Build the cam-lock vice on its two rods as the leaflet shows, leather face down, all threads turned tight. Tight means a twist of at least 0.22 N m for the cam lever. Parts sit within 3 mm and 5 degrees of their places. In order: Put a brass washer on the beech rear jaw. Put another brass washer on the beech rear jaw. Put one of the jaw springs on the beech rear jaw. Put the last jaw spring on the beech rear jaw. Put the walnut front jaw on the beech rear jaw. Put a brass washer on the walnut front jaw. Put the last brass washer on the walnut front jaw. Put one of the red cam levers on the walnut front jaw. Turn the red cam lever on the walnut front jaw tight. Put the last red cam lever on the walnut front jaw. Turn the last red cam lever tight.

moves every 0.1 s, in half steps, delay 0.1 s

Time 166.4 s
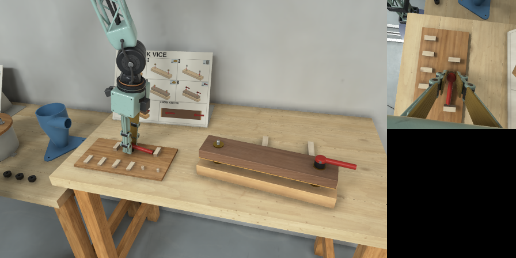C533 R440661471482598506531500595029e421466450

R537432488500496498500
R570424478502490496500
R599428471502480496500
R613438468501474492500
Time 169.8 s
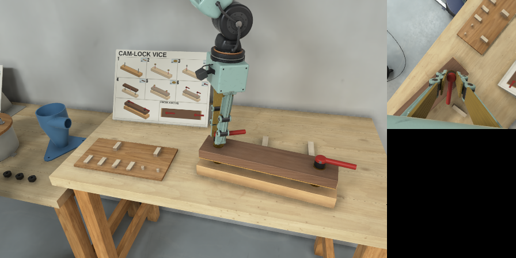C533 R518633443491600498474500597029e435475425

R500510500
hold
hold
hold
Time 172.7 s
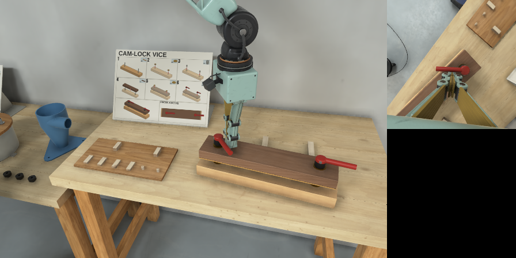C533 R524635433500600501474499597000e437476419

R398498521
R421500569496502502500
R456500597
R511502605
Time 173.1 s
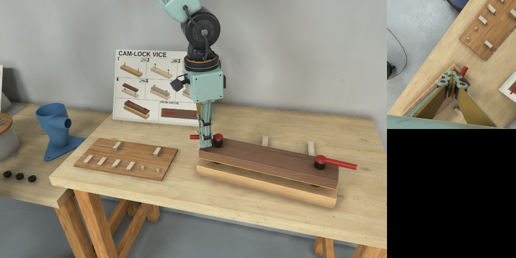C533 R506635439502600501475500597000e428463420

R556502590
R592502550
R602504513
R572502494
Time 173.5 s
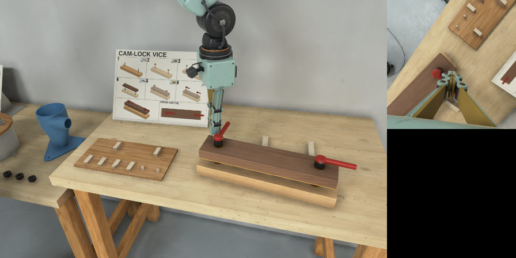C533 R518635454499600498475501597000e431471432

hold
hold
R500500500
hold
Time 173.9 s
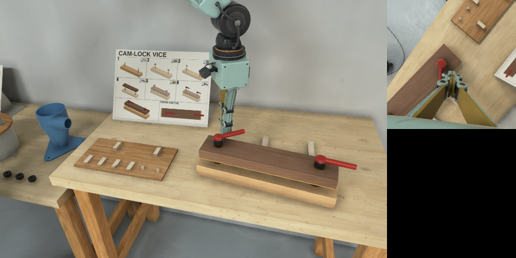C533 R525635454499600500475500597000e436478430

hold
R522500459
R539500419500502500500
R518502391
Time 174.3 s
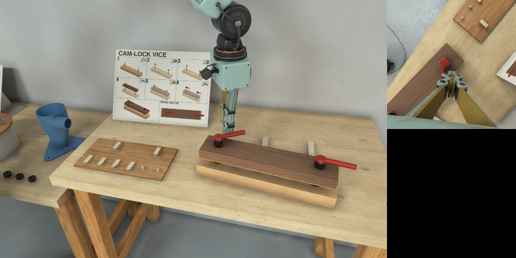C533 R527635449500600499475501597000e436478429

R475502396
R426498428
R402498465
R397498519
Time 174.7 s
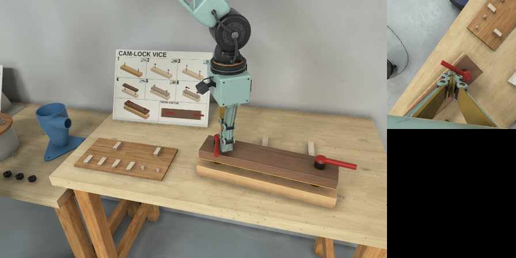C533 R520636431501600501476499597000e435472417

R414498562
R454500596496502504500
R500502607
R552502593
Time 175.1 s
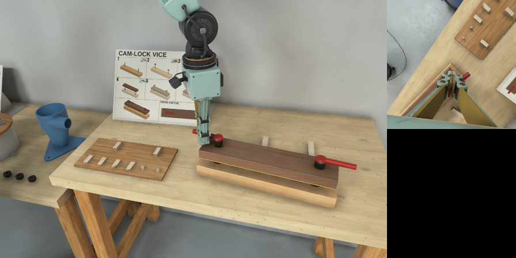C533 R506635444502600500477500597000e428463424

R587504561
R604502509
R601502465
R570502422
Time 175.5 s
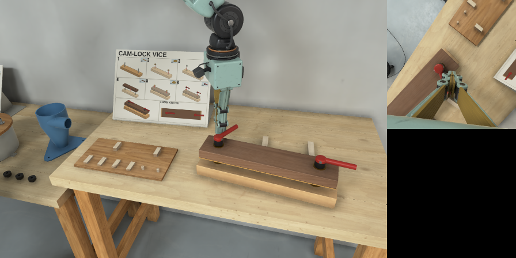C533 R523635453499600498477501597000e434475431

R531502398504502496500
R479500398
R437498416
R403500462
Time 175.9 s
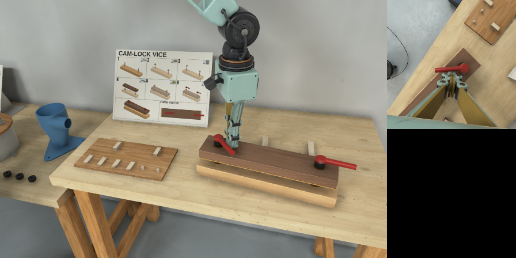C533 R526636434499600500478499598000e438477420

R394498506
R412498556
R444500591
R495502605
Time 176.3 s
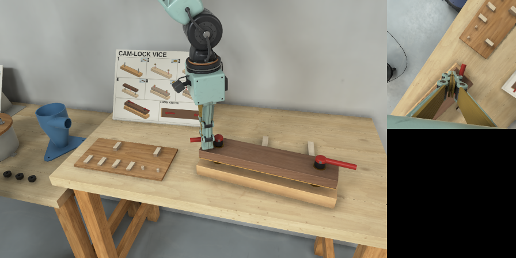C533 R507635438502600501478500598000e429464420

R541502600498502504500
R583502563
R603504523
R603502471
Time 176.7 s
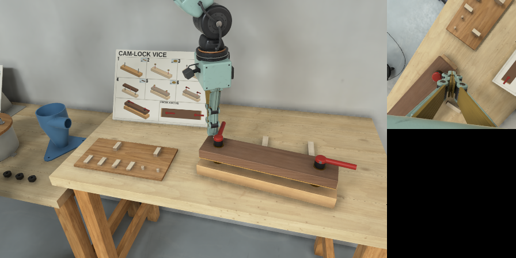C533 R517636454500600498479502598000e431470432

R581502429
R535502400
R488502393504502496500
R438498414
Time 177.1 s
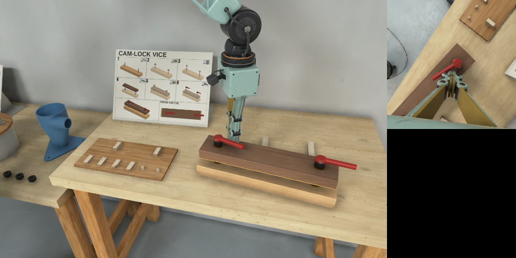C533 R529636440499600499479500598000e438480424

R408496452
R396498503
R407500548
R441502587496500504500
